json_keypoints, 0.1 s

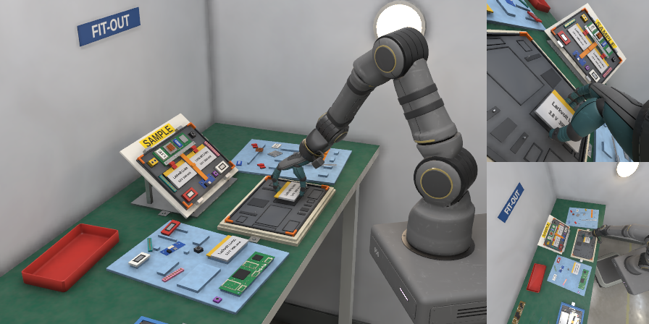R 307 -345 35, -1 -3 -100, 84 -54 1, 52, tips 13 6 105, 18 70 105, 3 71 105. Base. Camera 618 1064 764, -12 -90 -41, -99 15 -3
{"arm": {"points": [307.7, -342.3, 154.6, 276.7, -325.9, 34.4, 336.8, -364.8, 34.9], "thumb": [13.0, 6.3, 104.5], "index": [17.9, 70.4, 105.1], "middle": [3.4, 70.6, 105.1]}, "base": [0.0, 0.0, 0.000]}

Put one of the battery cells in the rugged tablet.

{"arm": {"points": [308.3, -341.7, 148.3, 283.3, -329.9, 28.1, 331.2, -360.8, 28.6], "thumb": [13.6, 17.2, 104.7], "index": [17.7, 64.1, 104.5], "middle": [3.4, 65.3, 104.3]}, "base": [0.0, 0.2, 0.000]}
